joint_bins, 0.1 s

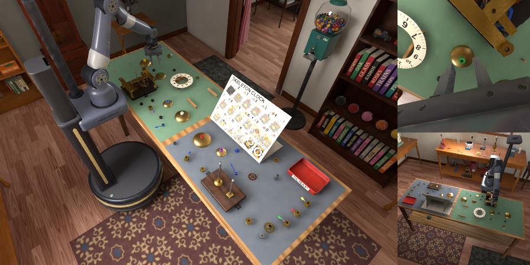R joints -14 37 93 2 50 134, 481 130 142, 1 1 -100, -86 51 0, 34. Torso joints 577. Base. Camera -134 -1192 1099, 38 52 -77, 80 -60 -1

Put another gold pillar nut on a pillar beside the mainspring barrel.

135 136 116 129 132 114 79 128 128 128 128
